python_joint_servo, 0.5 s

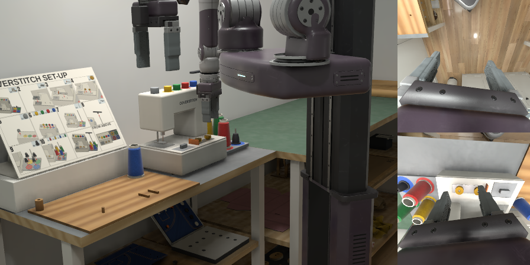R joints 89 29 48 98 1 4 -50, 65 -485 172, 0 0 -100, 64 77 0, 58. L joints -1 15 -4 126 0 43 25, 373 180 433, 0 0 -100, -40 92 0, 94. Torso joints 942. Base. Camera 582 1254 537, -26 -94 -23, -96 27 -3
right.servo_j([1.557, 0.513, 0.841, 1.717, 0.009, 0.066, -0.868])
right.gripper.move(0.058)
left.servo_j([-0.024, 0.255, -0.077, 2.207, -0.003, 0.757, 0.434])
left.gripper.move(0.094)
torso.move(0.942)
base.move(0.000, 0.000, 0.000)

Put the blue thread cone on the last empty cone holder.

right.servo_j([1.151, 0.285, 1.157, 1.689, 0.233, 0.011, -0.603])
left.servo_j([-0.022, 0.255, -0.077, 2.207, -0.001, 0.758, 0.431])
